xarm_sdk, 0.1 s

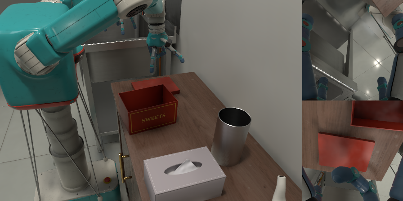R 451 -135 196, 6 -4 -100, -83 55 -7, 66, tips 0 -97 106, 88 0 114, 0 -17 79, -88 0 114. L 352 192 246, 0 0 -100, 0 -100 0, 126, tips 0 73 123, 73 0 123, 0 -73 123, -73 0 123. Camera 191 -977 613, 22 80 -56, 96 -26 0
right.set_servo_cartesian([450.8, -134.8, 196.3, -175.9, -0.4, -123.5])
right.set_gripper_position(446)
right.move_thumb(0.0, -96.8, 106.2)
right.move_index(88.4, 0.0, 114.2)
right.move_middle(0.0, -17.2, 79.2)
right.move_ring(-88.4, 0.0, 114.2)
left.set_servo_cartesian([352.2, 192.2, 245.9, -180.0, 0.1, 0.1])
left.set_gripper_position(850)
left.move_thumb(0.0, 72.7, 123.1)
left.move_index(72.8, 0.0, 123.1)
left.move_middle(0.0, -72.8, 123.1)
left.move_ring(-72.8, 0.0, 123.1)

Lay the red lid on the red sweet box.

right.set_servo_cartesian([458.1, -92.9, 167.9, -175.5, -0.3, -114.5])
right.set_gripper_position(445)
right.move_thumb(0.0, -97.8, 105.1)
right.move_index(88.5, 0.0, 114.1)
right.move_middle(0.0, -16.9, 79.4)
right.move_ring(-88.5, 0.0, 114.1)
left.set_servo_cartesian([352.2, 192.1, 245.7, -180.0, 0.1, 0.1])
